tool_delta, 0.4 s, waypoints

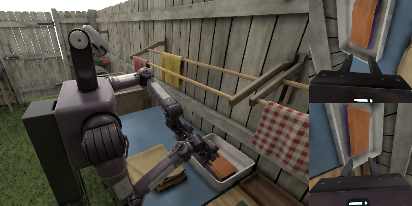R 300 637 626, 56 77 30, 68 -64 36, 44. L 213 637 785, 56 77 31, -68 64 -36, 46. Base. Camera 811, 0 44 90, 100 1 0

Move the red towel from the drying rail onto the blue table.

R502500499500500500500 L498500500500500500500 B482551508
